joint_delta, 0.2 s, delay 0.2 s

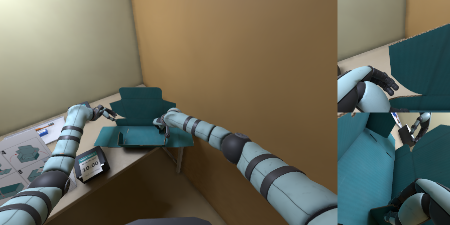R joints 64 12 -63 48 68 -42 -6, 603 33 843, 24 -10 -97, 50 87 4, 0, tips 11 31 104, 17 40 105, 3 41 104. L joints 40 24 7 62 62 -73 47, 639 290 906, 11 -62 -78, -93 -34 14, 36, tips 13 -15 104, 18 -64 105, 3 -63 105. Torso joints 306. Base. Head -2 40. Camera 108 -2 1440, 72 -3 -69, -3 -100 0

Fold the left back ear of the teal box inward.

R497481501454521517455501t507532482i498479487m501490494 L553486493349486599398501t500500500i500500500m500500500 T499 B500500500
